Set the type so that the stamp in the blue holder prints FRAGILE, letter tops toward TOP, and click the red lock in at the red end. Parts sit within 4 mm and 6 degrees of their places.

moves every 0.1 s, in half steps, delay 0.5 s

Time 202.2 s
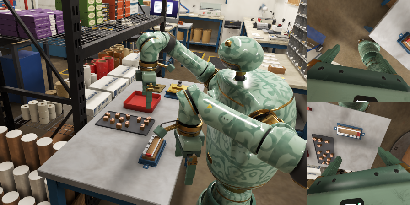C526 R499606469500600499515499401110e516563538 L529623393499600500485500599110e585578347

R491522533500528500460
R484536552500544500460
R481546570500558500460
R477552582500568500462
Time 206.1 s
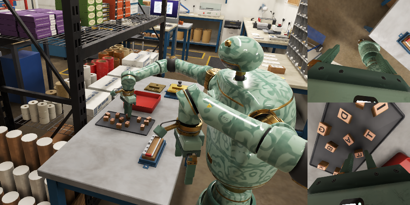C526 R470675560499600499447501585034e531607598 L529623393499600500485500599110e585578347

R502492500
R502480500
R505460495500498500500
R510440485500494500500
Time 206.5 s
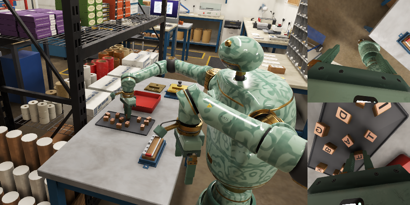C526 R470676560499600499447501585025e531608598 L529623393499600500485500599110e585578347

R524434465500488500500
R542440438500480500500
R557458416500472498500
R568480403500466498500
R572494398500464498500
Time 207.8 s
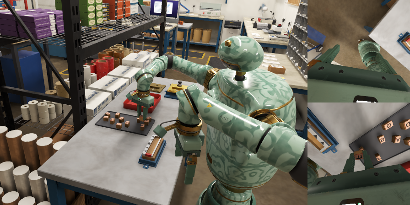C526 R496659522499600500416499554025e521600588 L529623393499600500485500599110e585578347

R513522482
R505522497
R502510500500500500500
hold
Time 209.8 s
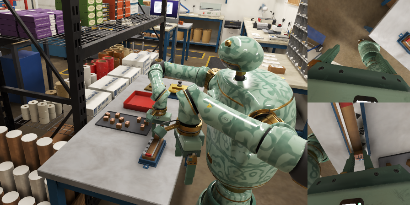C526 R513668499500600499404500527025e510604572 L529623393499600500485500599110e585578347

hold
R504498501
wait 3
R500500500500500500510
R500500500500500500509
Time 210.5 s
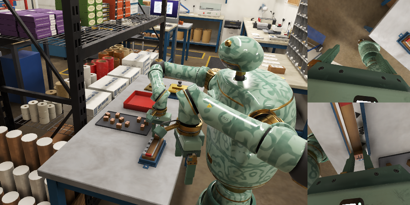C526 R513668500500600499404500527025e511605572 L529623393499600500485500599110e585578347

hold
hold
R502492500
R502478500
R496470512
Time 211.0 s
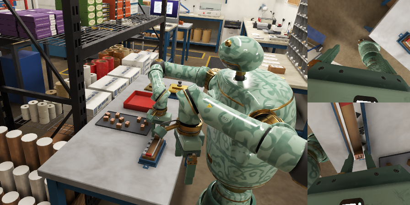C526 R513668500500600499404500527035e511605572 L529623393499600500485500599110e585578347

R489472533500496500500
R481482560500494500500
R472492589500490500500
R465498610500488500500
R464498616502488500500
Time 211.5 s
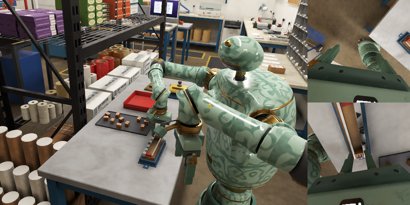C526 R513666500500600499404500527034e511604572 L529623393499600500485500599110e585578347

R465506612502488500500
R466524604502488500500
R472536589502490500500
R480536566500492500500
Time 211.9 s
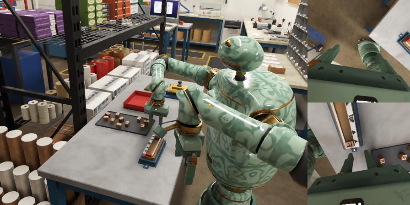C526 R509662512499600499403500523034e518601584 L529623392499600500485500599110e585578347

R488530541
R495522517502498500500
R499514504
hold
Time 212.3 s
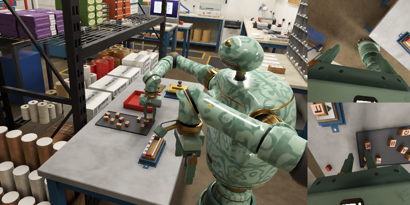C526 R500665538499600499401500513034e537603603 L529623393499600500485500599110e585578347

R500500500
hold
hold
R500504500500498500500
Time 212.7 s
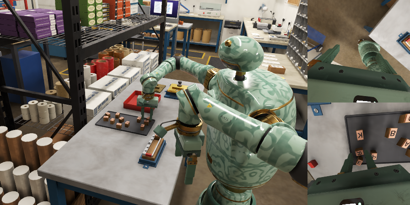C526 R498671546500600499400500510034e540604605 L529623393499600500485500599110e585578347

R500508502502496500500
R500516502
R500522500
R500518500
R500508500500500500466
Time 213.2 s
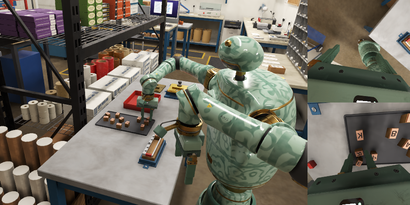C526 R498672546500600499400500510034e539604605 L529623393499600500485500599110e585578347

hold
hold
hold
R502496500
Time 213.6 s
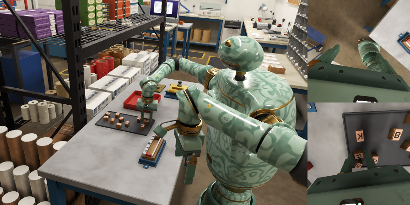C526 R498676546500600500400500508034e538605604 L529623393499600500485500599110e585578347

R502486500
R502470498
R503452490500502500500
R506440477e493474495
R512438451500506500500e474472482
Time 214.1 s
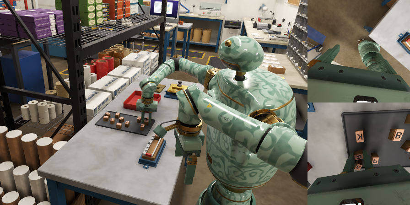C526 R498677546500600500400500508025e538606604 L529623393499600500485500599110e585578347

R519444426500508500500e457474467
R524466407500510500500e441482450
R529486393498512500500e431488435
R531498389498512500500
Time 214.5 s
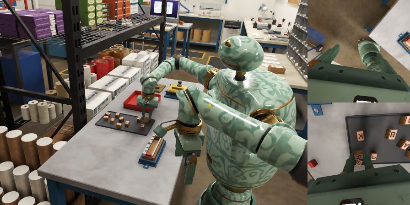C526 R498667544499600500400499509025e538602604 L529623393499600500485500599110e585578347

R529500391498512500500
R529502393498512500500
R528502399498510500500
R522508420498508500500
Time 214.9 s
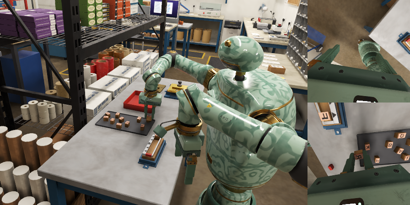C526 R502659527499600500401499515025e530598597 L529623393499600500485500599110e585578347

R516516448498506500500
R508524473
R501526492
R500516500
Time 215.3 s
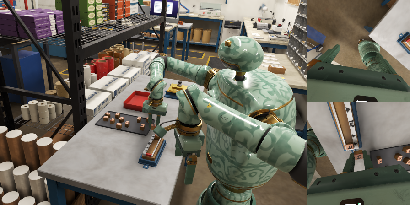C526 R509659504500600500403500524025e514598578 L529623393499600500485500599110e585578347

hold
hold
hold
R501502504
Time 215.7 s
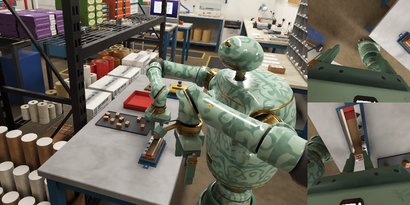C526 R511664494500600500404500527025e508602566 L529623393499600500485500599110e585578347

R503504509
R505508507
R503510505500502500500
R502510502
R500510500
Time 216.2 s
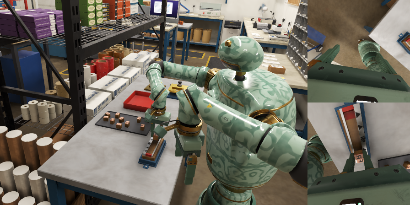C526 R511664494500600499404500527025e508602566 L529623393499600500485500599110e585578347

R502508502
R501506504
hold
hold
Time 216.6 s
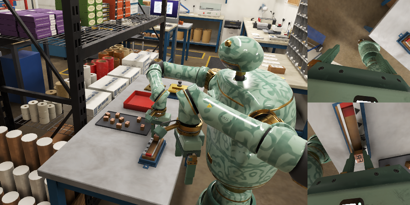C526 R512667495500600499404500528025e509603567 L529623393499600500485500599110e585578347

hold
R502500502500500500510
R502500502500500500509
hold
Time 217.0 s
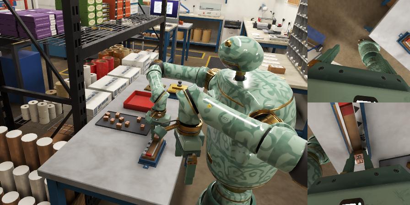C526 R512668496500600499404500528025e509604568 L529623393499600500485500599110e585578347

hold
R502490500
R502476500
R493470507500508500500
R479472521500522500500
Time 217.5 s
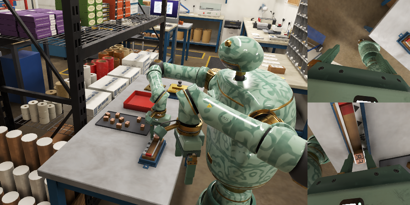C526 R512668496500600499404500528034e509605568 L529623393499600500485500599110e585578347

R463482543500542500500
R446492561500560500500
R437498569500570500500
R434500573502574500500
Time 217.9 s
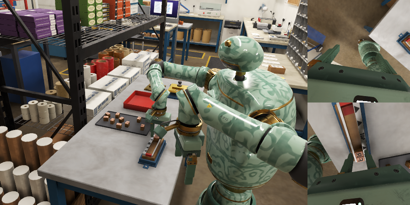C526 R511664497500600499405500530034e509602569 L529623393499600500485500599110e585578347

R436500573502574500500
R434500573502574500500
R434500573500574500500
R434500573500574500500
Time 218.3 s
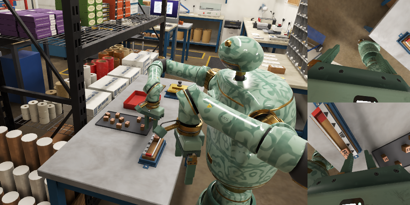C526 R500662508500600499425501566034e515603580 L529623393499600500485500599110e585578347

R434500573502574500500
R434500573502574502500
R436508571502572502500
R439520569502570502500
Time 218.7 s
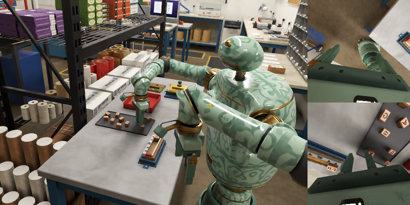C526 R488662522500600499466501594034e519604587 L529623393499600500485500599110e585578347

R446532559500558502500
R459536544500544502500
R476534527502528500500
R490524511502512500500
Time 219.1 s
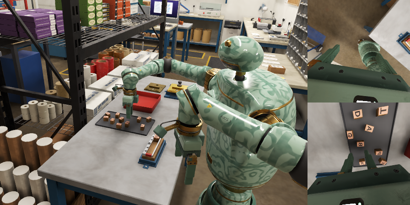C526 R473662539500600499522501598034e523606591 L529623393499600500485500599110e585578347

R498514502
hold
hold
hold
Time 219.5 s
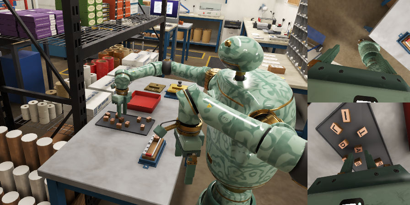C526 R463670551500600499560501580034e523610591 L529623393499600500485500599110e585578347

R500500498500496500500
R501506496
R500516498500496500500
R502522500
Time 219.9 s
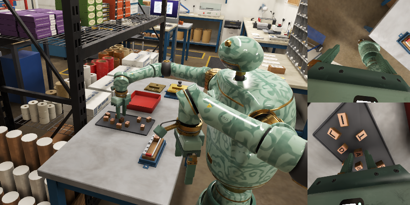C526 R462672551500600499561501579034e523611590 L529623393499600500485500599110e585578347

R502516500
R502508500498500502466
hold
R500500500500500500500
